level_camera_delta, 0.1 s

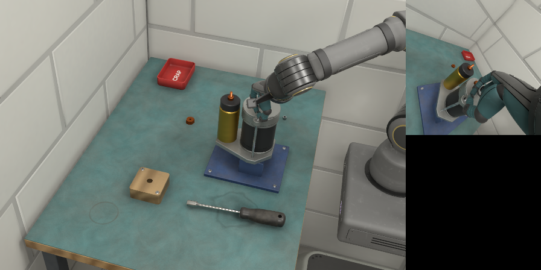R 155 701 879, 0 100 5, -25 -5 97, 2, tips 16 27 90, 17 46 92, 6 37 53. Base. Camera 901, 3 66 75, 100 -4 0

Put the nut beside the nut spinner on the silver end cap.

R501502500500500499499t501506498i500494497m500500500 B500500500
